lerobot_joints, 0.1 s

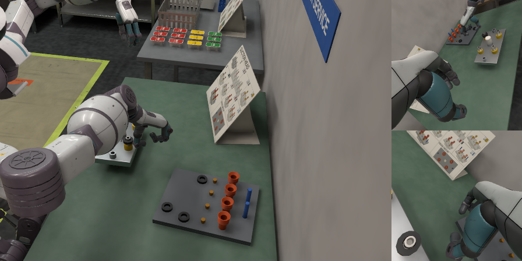R joints 132 28 -99 117 62 -64 66, 661 104 121, 0 -1 -100, 85 52 0, 29, tips 24 24 133, 24 92 135, 8 54 92. L joints 105 109 -53 110 126 -78 -39, 453 578 303, 0 0 -100, -71 71 0, 50, tips 21 -23 153, 30 -93 155, 6 -94 154. Torso joints 377. Base. Camera 888 -951 981, -6 81 -59, 99 12 6
{"right_j1.pos": 131.7, "right_j2.pos": 28.4, "right_j3.pos": -99.3, "right_j4.pos": 116.7, "right_j5.pos": 62.5, "right_j6.pos": -63.8, "right_j7.pos": 65.5, "right_grip.pos": 24, "right_thumb_x.pos": 24.0, "right_thumb_y.pos": 24.0, "right_thumb_z.pos": 133.4, "right_index_x.pos": 24.5, "right_index_y.pos": 92.3, "right_index_z.pos": 134.7, "right_middle_x.pos": 8.5, "right_middle_y.pos": 54.5, "right_middle_z.pos": 92.3, "left_j1.pos": 104.5, "left_j2.pos": 109.3, "left_j3.pos": -53.4, "left_j4.pos": 110.0, "left_j5.pos": 126.2, "left_j6.pos": -78.4, "left_j7.pos": -39.5, "left_grip.pos": 42, "left_thumb_x.pos": 21.3, "left_thumb_y.pos": -23.0, "left_thumb_z.pos": 153.2, "left_index_x.pos": 29.7, "left_index_y.pos": -92.8, "left_index_z.pos": 154.6, "left_middle_x.pos": 6.0, "left_middle_y.pos": -93.6, "left_middle_z.pos": 154.3, "t1.pos": 376.6, "forward.pos": 0.0, "left.pos": 0.0, "turn_left.pos": 0.0}

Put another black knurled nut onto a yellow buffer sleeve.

{"right_j1.pos": 130.4, "right_j2.pos": 29.1, "right_j3.pos": -100.3, "right_j4.pos": 109.8, "right_j5.pos": 64.5, "right_j6.pos": -58.0, "right_j7.pos": 56.4, "right_grip.pos": 24, "right_thumb_x.pos": 24.1, "right_thumb_y.pos": 23.8, "right_thumb_z.pos": 132.9, "right_index_x.pos": 24.4, "right_index_y.pos": 92.7, "right_index_z.pos": 134.6, "right_middle_x.pos": 8.5, "right_middle_y.pos": 54.5, "right_middle_z.pos": 92.7, "left_j1.pos": 104.5, "left_j2.pos": 109.2, "left_j3.pos": -53.3, "left_j4.pos": 110.0, "left_j5.pos": 126.2, "left_j6.pos": -78.5, "left_j7.pos": -39.4, "left_grip.pos": 41, "left_thumb_x.pos": 21.3, "left_thumb_y.pos": -23.1, "left_thumb_z.pos": 153.2, "left_index_x.pos": 29.7, "left_index_y.pos": -92.8, "left_index_z.pos": 154.7, "left_middle_x.pos": 6.0, "left_middle_y.pos": -93.6, "left_middle_z.pos": 154.3, "t1.pos": 376.0, "forward.pos": 0.1, "left.pos": 0.2, "turn_left.pos": 0.0}
